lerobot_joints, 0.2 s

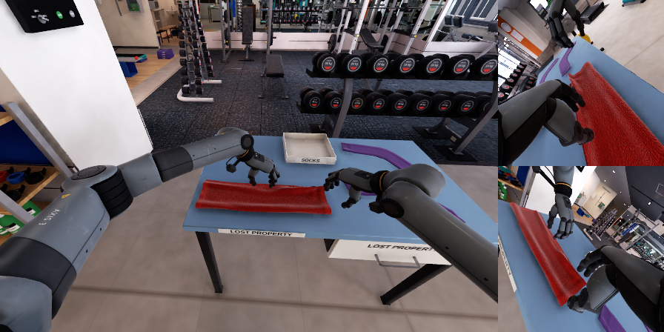R joints 12 62 -18 123 57 -53 9, 562 -225 933, 16 10 -98, 82 54 19, 52, tips 17 13 124, 27 81 125, 6 81 125, -16 81 121. L joints 66 37 -65 75 98 -54 -45, 648 10 875, 8 -1 -100, -10 99 -2, 46, tips 17 -16 124, 26 -78 124, 6 -78 125, -15 -78 121. Torso joints 641. Base. Camera 134 8 1404, 75 8 -66, 10 -99 0
{"right_j1.pos": 11.5, "right_j2.pos": 62.1, "right_j3.pos": -18.1, "right_j4.pos": 123.0, "right_j5.pos": 56.9, "right_j6.pos": -52.6, "right_j7.pos": 9.5, "right_grip.pos": 54, "right_thumb_x.pos": 16.9, "right_thumb_y.pos": 12.6, "right_thumb_z.pos": 123.5, "right_index_x.pos": 26.7, "right_index_y.pos": 81.2, "right_index_z.pos": 124.8, "right_middle_x.pos": 5.6, "right_middle_y.pos": 81.2, "right_middle_z.pos": 124.7, "right_ring_x.pos": -15.6, "right_ring_y.pos": 80.9, "right_ring_z.pos": 120.8, "left_j1.pos": 66.4, "left_j2.pos": 36.6, "left_j3.pos": -64.6, "left_j4.pos": 74.8, "left_j5.pos": 97.5, "left_j6.pos": -54.2, "left_j7.pos": -44.8, "left_grip.pos": 48, "left_thumb_x.pos": 16.9, "left_thumb_y.pos": -15.6, "left_thumb_z.pos": 123.7, "left_index_x.pos": 26.4, "left_index_y.pos": -78.4, "left_index_z.pos": 124.5, "left_middle_x.pos": 5.6, "left_middle_y.pos": -78.3, "left_middle_z.pos": 124.6, "left_ring_x.pos": -15.4, "left_ring_y.pos": -78.3, "left_ring_z.pos": 121.3, "t1.pos": 640.7, "forward.pos": 0.0, "left.pos": 0.0, "turn_left.pos": 0.0}

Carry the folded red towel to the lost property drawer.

{"right_j1.pos": 11.4, "right_j2.pos": 63.0, "right_j3.pos": -17.6, "right_j4.pos": 123.5, "right_j5.pos": 59.4, "right_j6.pos": -53.1, "right_j7.pos": 8.0, "right_grip.pos": 54, "right_thumb_x.pos": 16.8, "right_thumb_y.pos": 12.6, "right_thumb_z.pos": 123.5, "right_index_x.pos": 26.3, "right_index_y.pos": 81.1, "right_index_z.pos": 124.3, "right_middle_x.pos": 5.6, "right_middle_y.pos": 81.5, "right_middle_z.pos": 124.4, "right_ring_x.pos": -15.5, "right_ring_y.pos": 80.7, "right_ring_z.pos": 121.3, "left_j1.pos": 67.2, "left_j2.pos": 34.3, "left_j3.pos": -64.1, "left_j4.pos": 72.0, "left_j5.pos": 99.1, "left_j6.pos": -56.9, "left_j7.pos": -49.0, "left_grip.pos": 48, "left_thumb_x.pos": 17.0, "left_thumb_y.pos": -15.0, "left_thumb_z.pos": 123.6, "left_index_x.pos": 26.6, "left_index_y.pos": -78.2, "left_index_z.pos": 124.3, "left_middle_x.pos": 5.6, "left_middle_y.pos": -78.2, "left_middle_z.pos": 124.3, "left_ring_x.pos": -15.6, "left_ring_y.pos": -77.9, "left_ring_z.pos": 121.1, "t1.pos": 640.7, "forward.pos": 0.0, "left.pos": 0.0, "turn_left.pos": 0.0}
